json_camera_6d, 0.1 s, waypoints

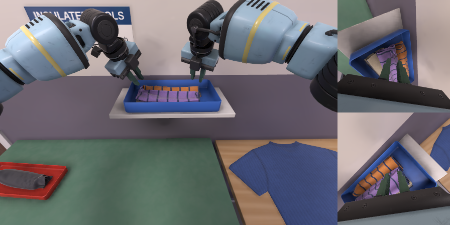R 106 -132 562, 7 48 88, 88 39 -28, 22. L -113 -122 552, 29 44 85, 47 -84 28, 18. Base. Head 0 36. Camera 634, 0 -81 -58
{"right": {"position": [0.106, -0.132, 0.562], "rotation": [0.472, -0.790, 0.392, 0.879, 0.387, -0.278], "gripper": 0.022}, "left": {"position": [-0.113, -0.122, 0.552], "rotation": [-0.835, -0.321, 0.447, 0.470, -0.839, 0.276], "gripper": 0.018}, "base": [0.000, 0.000, 0.000], "head": [0.000, 0.621]}

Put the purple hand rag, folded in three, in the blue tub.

{"right": {"position": [0.109, -0.129, 0.548], "rotation": [0.473, -0.784, 0.402, 0.879, 0.384, -0.284], "gripper": 0.027}, "left": {"position": [-0.115, -0.120, 0.539], "rotation": [-0.829, -0.333, 0.451, 0.480, -0.836, 0.266], "gripper": 0.026}, "base": [0.000, 0.000, 0.000], "head": [0.000, 0.613]}
